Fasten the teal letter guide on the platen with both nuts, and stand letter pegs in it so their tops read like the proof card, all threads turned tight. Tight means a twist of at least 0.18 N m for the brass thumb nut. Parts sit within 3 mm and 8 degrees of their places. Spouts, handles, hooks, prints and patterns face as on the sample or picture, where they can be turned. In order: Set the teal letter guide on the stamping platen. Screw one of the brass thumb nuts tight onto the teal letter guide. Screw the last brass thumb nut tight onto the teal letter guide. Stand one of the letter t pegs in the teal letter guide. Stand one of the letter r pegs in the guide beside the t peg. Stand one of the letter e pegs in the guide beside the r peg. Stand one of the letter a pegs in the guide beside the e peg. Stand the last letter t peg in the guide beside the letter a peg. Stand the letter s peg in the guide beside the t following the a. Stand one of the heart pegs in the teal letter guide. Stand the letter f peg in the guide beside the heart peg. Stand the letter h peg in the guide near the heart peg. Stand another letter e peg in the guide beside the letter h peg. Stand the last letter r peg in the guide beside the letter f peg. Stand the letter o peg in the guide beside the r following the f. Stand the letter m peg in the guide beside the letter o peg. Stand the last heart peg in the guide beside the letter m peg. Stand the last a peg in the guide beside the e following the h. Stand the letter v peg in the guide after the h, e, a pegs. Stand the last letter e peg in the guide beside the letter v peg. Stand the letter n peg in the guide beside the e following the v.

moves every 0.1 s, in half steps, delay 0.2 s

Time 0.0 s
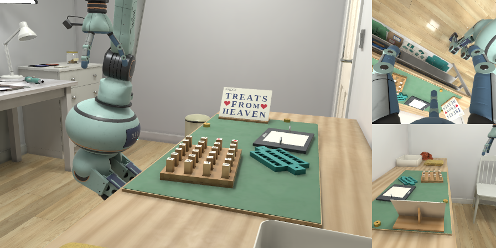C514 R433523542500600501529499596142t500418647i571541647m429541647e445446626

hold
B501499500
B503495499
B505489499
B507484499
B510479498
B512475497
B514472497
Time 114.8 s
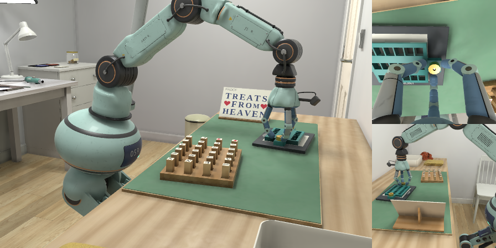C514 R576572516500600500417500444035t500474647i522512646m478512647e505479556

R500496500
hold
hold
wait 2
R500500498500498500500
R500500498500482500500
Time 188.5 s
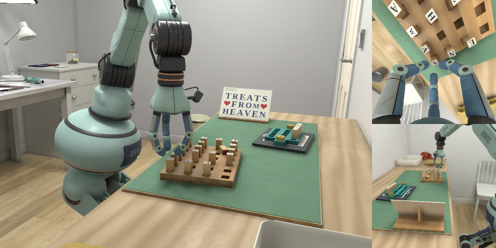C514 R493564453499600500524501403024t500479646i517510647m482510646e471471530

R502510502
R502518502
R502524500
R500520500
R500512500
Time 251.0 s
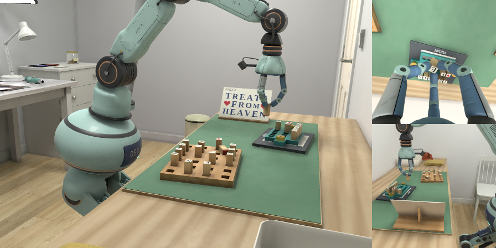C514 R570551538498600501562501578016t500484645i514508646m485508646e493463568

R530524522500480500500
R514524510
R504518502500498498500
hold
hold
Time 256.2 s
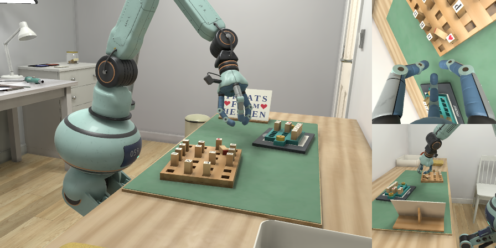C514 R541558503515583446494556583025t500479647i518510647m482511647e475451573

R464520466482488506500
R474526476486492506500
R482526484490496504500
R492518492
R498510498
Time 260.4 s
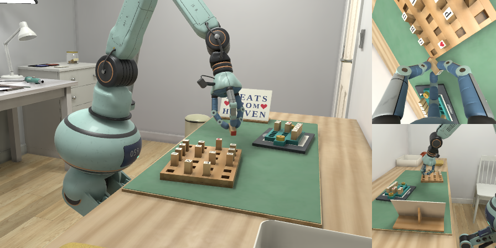C514 R536561505515590459492542590015t500485647i514508647m486508647e473451571

R530504558540510498500
R526504552542512498500i494499497
R518506540542512496500i493499497
R512506528540512496500m506500497
R506506516540510498500
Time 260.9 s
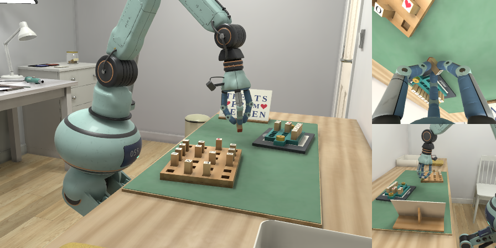C514 R544562522515599494502506600015t500485647i514507647m486507647e476453569

R504508506542510498500m507500497
R500512498542512498500
R496516496540512498500i493499497
R496518496540510496500
R496522496540510496500i492499497m507499498
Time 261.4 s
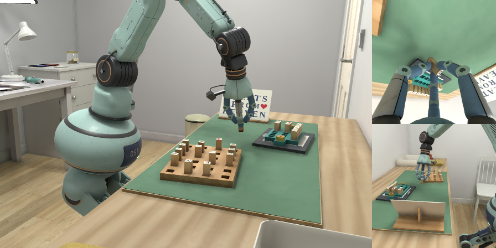C514 R546564526519594530512468594015t500485647i514507647m486508647e482458560

R498524496540510498500
R498524498536510498500m508499497
R498524498532510498500
R498520500524508498500
R498514500514504498500
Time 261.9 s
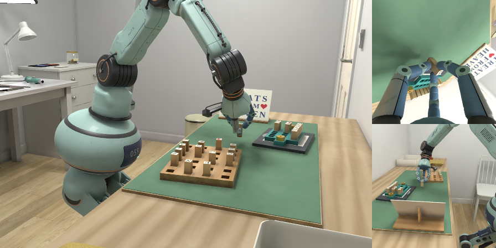C514 R545569526525577559519436575015t500485647i514507647m486508647e487469545

R498508500m509498497
R500506500502500500500i491500497
hold
R500502500
hold
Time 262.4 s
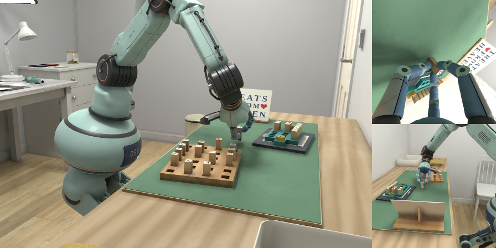C514 R545572526527570565520429568015t500485647i514508647m486508647e489474540

hold
R500502500
R500504500498500500500i490499496m509498496
R500506502496500502500
R500508502494500502500
R500506502
R500504500498500500500
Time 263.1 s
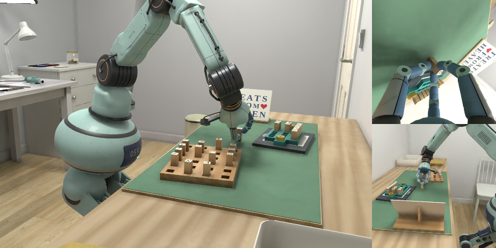C514 R545573526527572564520430569015t500485647i514508647m486508647e489474540

Rm510499496
Ri489499496
hold
hold
Rt500493500i496502496m503502496
Ri497503496m502503496
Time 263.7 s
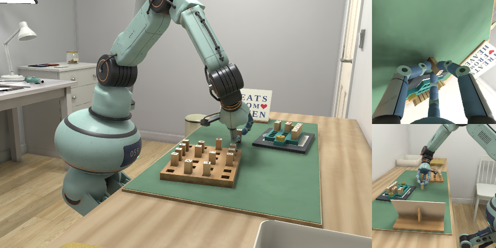C514 R545574526527573563520432570015t500485647i514508647m487508647e489474541

Ri498503496m501503496
Ri499502498m501503498
Ri499502499m500502499
Ri500501500
R500498500i501501500m499500501
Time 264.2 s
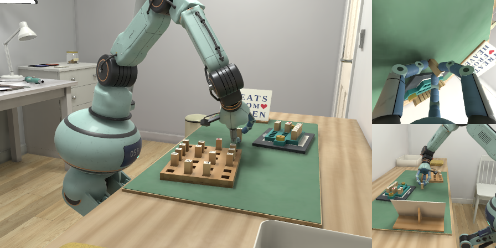C514 R545574526527573563520432570023t500478647i515511644m485511644e489474541

R500494498i502500501
R496486492i502500501m498500502
R494476486i503499502m498499502
R494472486498500502500m498499502
R496474490498502504500
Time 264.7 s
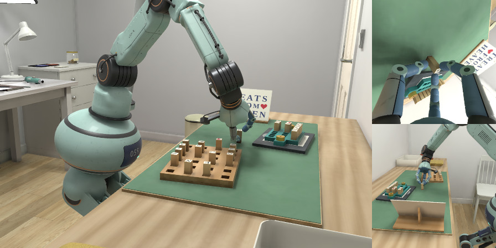C514 R545572525527573563521432570026t500478647i517512645m483512645e488473541

R498480494494506508500
R500490500488508512500
R502494506482512518500
R504496510478518522500
R504496510476522524500
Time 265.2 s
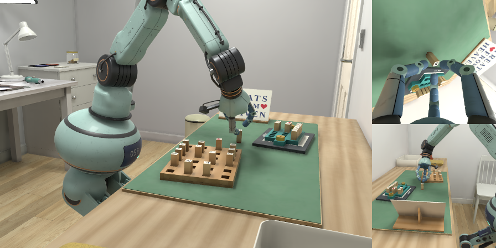C514 R544567523524579556529439574028t500478647i519511646m481511647e486469544

R504496512474522524500
R504496512472522522500
R504498514472524522500
R504498512472524520500
R506498512472524518500
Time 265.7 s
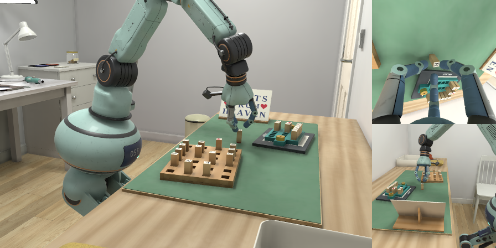C514 R545567525514594531556467576027t500478647i519511646m481511647e484461556

R504498512474524516500
R504498512476520514500
R502498508480516510500
R502500506486512506500
hold
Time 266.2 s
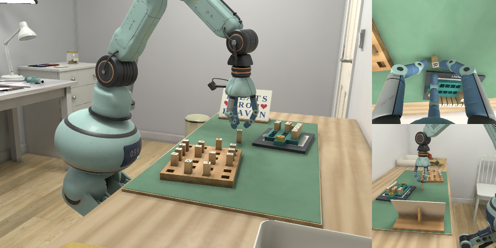C514 R545566528502600505574495567027t500478647i519511646m481511647e483457565

hold
hold
R500500500500494500500
R500500502500486502500
R502504502500478502500
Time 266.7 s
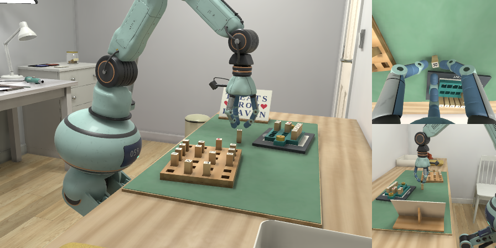C514 R545566528500600500576499565027t500478647i519511646m481511647e483457567

R502508502500474500500
R500516502500482500500
R500524502500492500500
R500522500
R500514500
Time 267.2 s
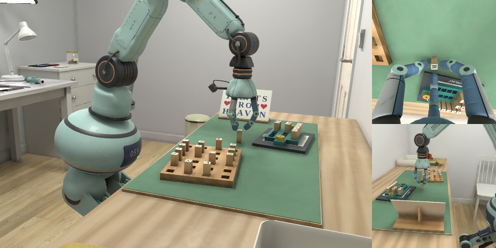C514 R545569528500600500564500577027t500478647i519511646m481511647e485458566

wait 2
R500500500
hold
Rt500506500i496497501m505497500
hold
Rt500506500i496497500
Rt500503499i496498498m504497498
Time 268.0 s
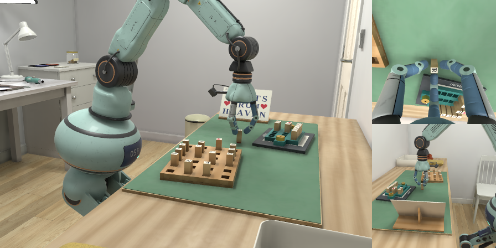C514 R545572528500600500564500577026t500479647i518511647m482511647e486459566

Ri498499499m501499499
hold
Ri498499500m501499500
R500492500i498499499m502499499
R500480500t500504499i495497498m505497498
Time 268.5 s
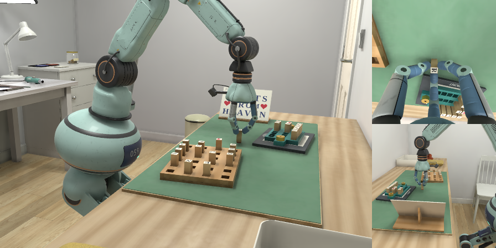C514 R545572528500600500564500577017t500484647i515509647m485508647e486459566

R500462500
R500448500
R500436500m504498498
R504434500500504500500t500503498i496497498
R512446502500516500500i497498498m503499498
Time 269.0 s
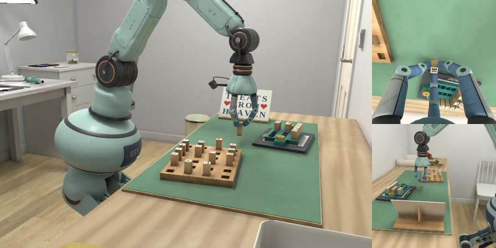C514 R545564528500600500564500577016t500484647i514509647m486508646e483456567

R524464504500532500500t500502499m502499499
R540480508500552500500i496497498m503498499
R554494512502570500500t500503499
R564500514502584500500m504498498
R570502514500592500500
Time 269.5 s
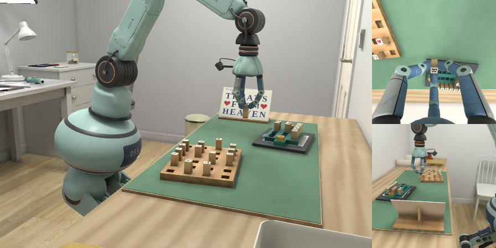C514 R550551529500600500580500560016t500484647i514509646m486508646e481455569

R572500514500594500500
R570500514500594498500
R570502516500596498500
R568502514502592498500
R562504512502584500500
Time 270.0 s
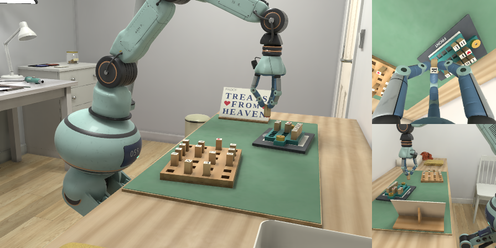C514 R569551533499600500598501479016t500484647i514508646m486508646e494464567

R550506510500570500500
R536516508500550498500
R522524506500530498500
R510524502500514500500
R502516500
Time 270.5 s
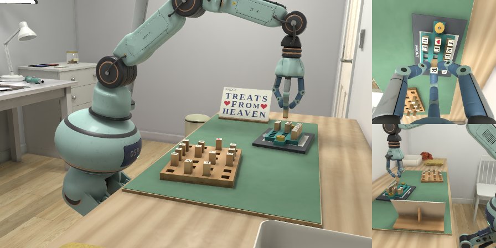C514 R584553536499600501561501421016t500484647i514508646m486508646e505475566

R500508500500500498500
hold
hold
hold
R500504502500498502500
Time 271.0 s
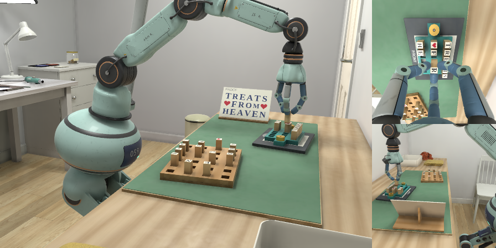C514 R585557537499600501556501417016t500484647i514508646m486508646e506476566

R500510502502496502500
R500518502
R500526500
R500528500
R500526500
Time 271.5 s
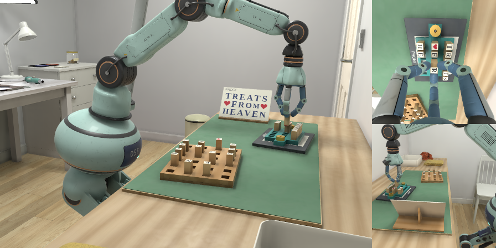C514 R585560537499600502557502418016t500484647i514508646m486508646e507477565

R500524500
R500522500
R500518500
R500516500
R500512500m503498499
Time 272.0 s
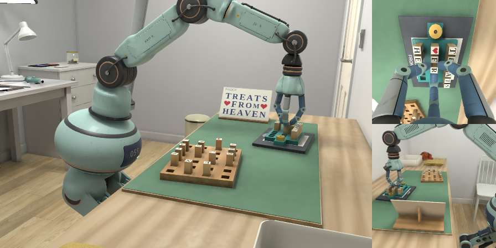C514 R585566537498600502557502418016t500484647i514508646m486508646e508479565

R500506500
R500502500
hold
hold
Rt500502499i498499499m502499499
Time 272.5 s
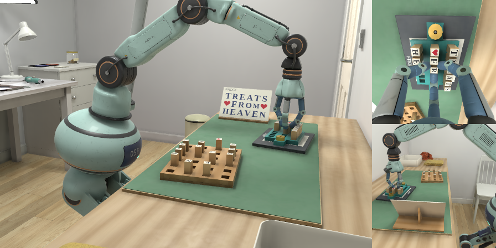C514 R586569537499600502557502418016t500484647i514508646m486508646e509480565

Rt500501500i499500500m501500500
Rt500498500i502501500m498501500
Rt500496500i503502500m497502500
hold
hold
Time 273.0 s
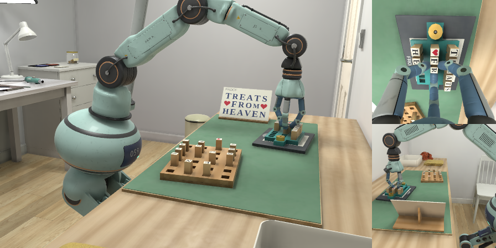C514 R586569537499600502557502418018t500483647i515509647m485508647e509480565

Ri502501500
hold
R500496500
R500488500
R498474498
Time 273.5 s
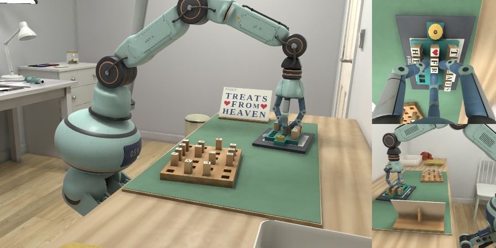C514 R586568537499600502557502418024t500480647i517510646m483510647e509480565

R498458496
R490456488500504500500
R474468474500512502500m499500500
R458480456500518502500
R444492440500522500500
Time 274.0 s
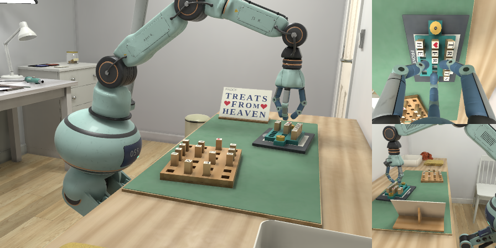C514 R584560535499600501555502417024t500480647i518511646m483510647e507477565

R432500428500526500500
R426502424500530500500
R426500424498530500500
R428500422498530500500
R428502422498530502500
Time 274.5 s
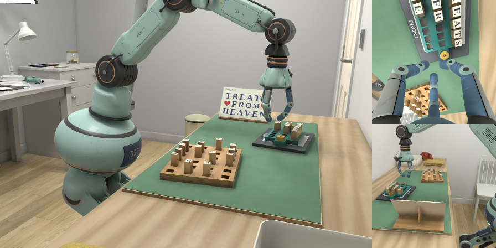C514 R567558517499600502533502406025t500480647i518511646m482510647e498470559

R426502422498528502500
R426500424500528500500
R428500426500530500500
R434504432498526500500
R446508442498522500500
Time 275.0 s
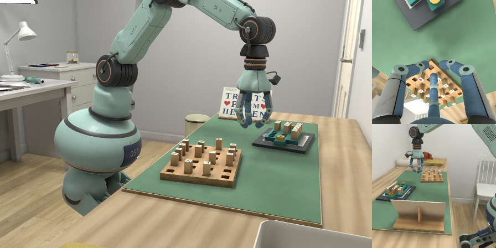C514 R546558496500600502506502400025t500480647i518511646m482510647e489467552

R460514458498516502500
R476526476498510502500
R490528490
R496522496
R498514500500500500500
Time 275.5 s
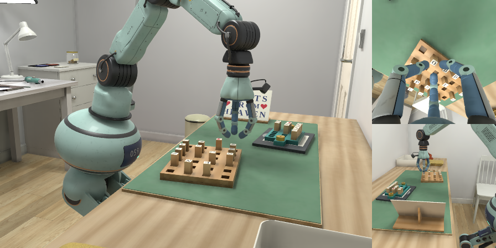C514 R535563484500600501490501401025t500480647i518511646m482510647e485467546

R500506500
hold
hold
R500500500500508500500
R500504500500516500500
R500512500500514500500
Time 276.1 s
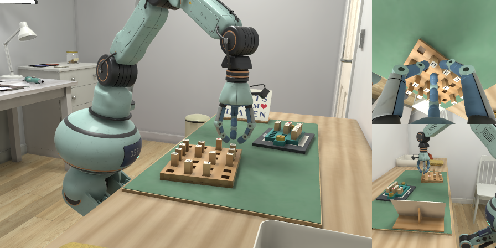C514 R535565484499600501489501401025t500480647i518511646m482510647e486468546

R500520500500510500500
R500520500
R500516500
hold
hold
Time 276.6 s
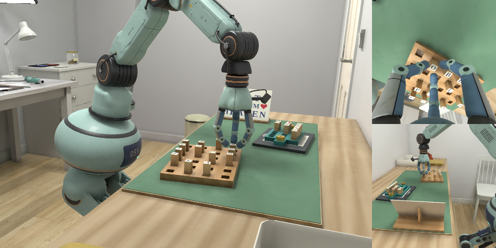C514 R535569484499600501479501402025t500480647i518511646m482510647e487469545

hold
Rt500504500i496498500m504498500
hold
Rt500504500i496498500m504498500
Rt500503499i497498499m503498499
Rt500503498i496498498m504498498
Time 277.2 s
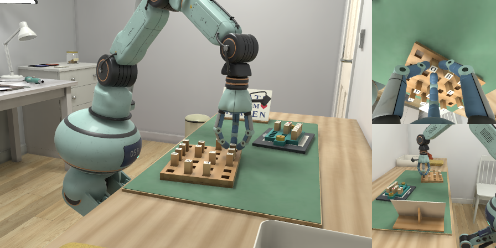C514 R535570484499600501479500402020t500483647i516510647m484509647e487470544

R500502500t500504499i496497498m505498498
R500496500t500503499
R500486500
R500468500i496498498
R500450500
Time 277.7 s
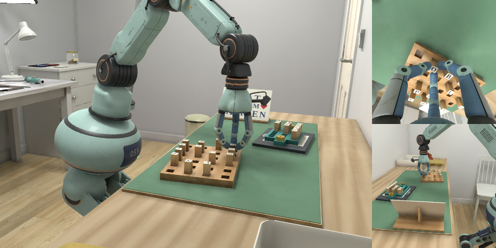C514 R535570484499600501479501402016t500485646i515508646m486508646e487470544

R502438500
R504436502502496500500
R510446510502482500500
R522466522500462500500
R536482536500440500500
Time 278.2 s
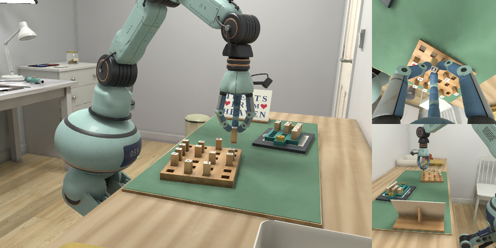C514 R535556484500600501480501402016t500485646i515508646m486508646e484466547

R548492548500420500500
R554498554500408500500
R558502558500404500500
R558502558500402500500
R558500558502400500500
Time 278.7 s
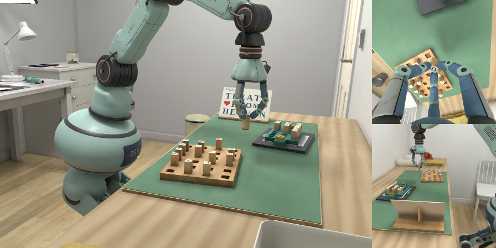C514 R545551494499600501541501409016t500485646i515508646m486508646e487465552

R558500556502402500500i495499498m504498498
R558500558500400500500
R558500558500402498500
R556500558502402498500
R558500558502400500500
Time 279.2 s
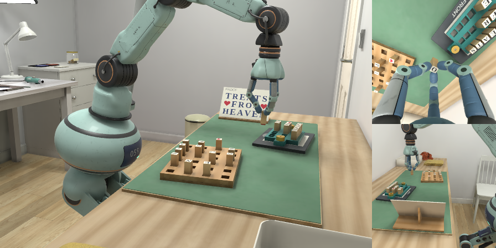C514 R561551510499600500598501480015t500486646i515508646m486507646e493467558

R558500558500402500500
R556502556500406498500
R548502550500414500500
R538510538500432500500m505499498
R526520524502454500500
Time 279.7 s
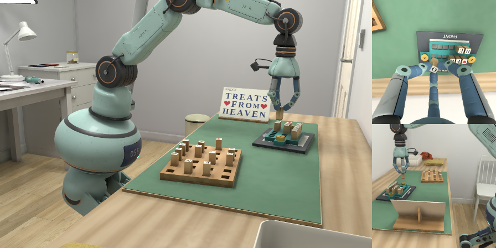C514 R577551526499600501575500566015t500486646i514508646m486507646e501472562

R514524514502474500500
R504520506500490498500
R500514502
hold
hold
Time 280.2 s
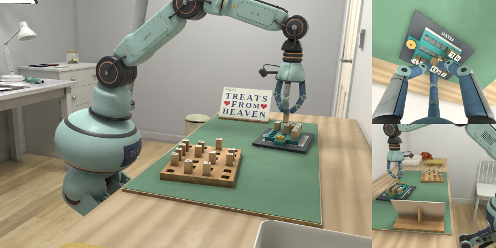C514 R583556533499600501544500590015t500486646i515508646m486507646e505476564

hold
R500504496i495500498
R500510494500502498500
R500520496i495500499
R498528500i496499499
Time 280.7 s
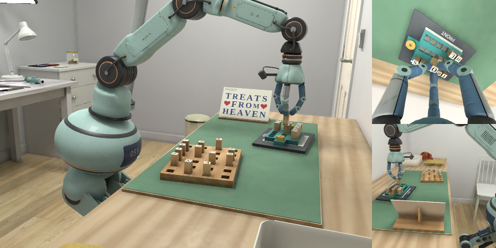C514 R583557532499600501544500590015t500486646i514509646m486508646e505476564

R498530500
R500528500t500501500i495499498m505499498
R500524500
R500520500
R500518500
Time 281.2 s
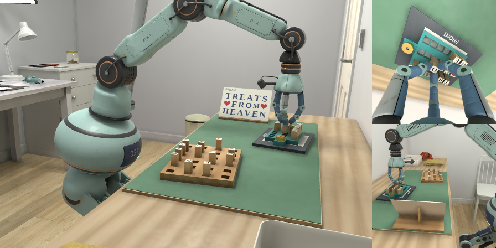C514 R583564532500600501544499590015t500486646i514509646m486508646e506477563

R500516500
R500510500
R500506500
hold
hold
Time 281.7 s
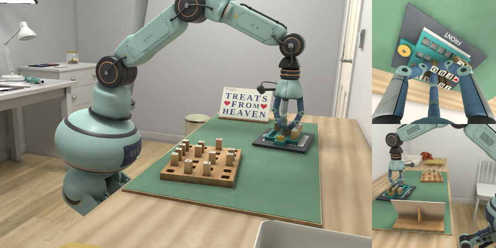C514 R583568532500600501544499590015t500486646i514509646m486508646e507478563

Ri497499499m504500499
Rt500501500i499500500m501500500
Rt500499500i501501500m499501500
Rt500496500i503502500m497501500
Ri503502500m497502500
Rt500497500
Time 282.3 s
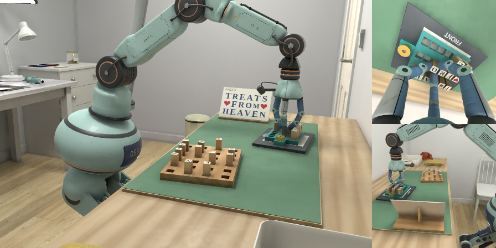C514 R583568532500600501544499590016t500486646i515509646m485508647e507478563

Ri500500499
Rt500499500i499499500m498501500
R500500500m497502500
R500492500
R500480500
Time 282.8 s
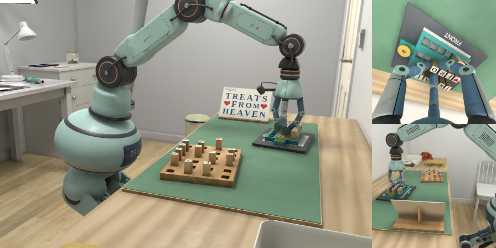C514 R583568532500600501544499590022t500482646i517510646m484509646e507478563

R498464498500504500500t500499500m500500501
R492454494500508500500i501500500m501500500
R476462482500522500500t500499500
R458476468502540500500t500499500
R438488454502560500500
